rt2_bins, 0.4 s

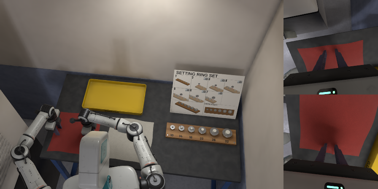R 521 47 13, 0 0 -100, 94 -35 0, 32. L 598 250 13, 0 0 -100, 94 -35 0, 36. Base. Camera -339 -123 1739, 53 -9 -84, -20 -98 -2

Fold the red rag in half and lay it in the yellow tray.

0 128 128 128 129 127 129 218 128 128 128 128 129 128 222 128 128 128
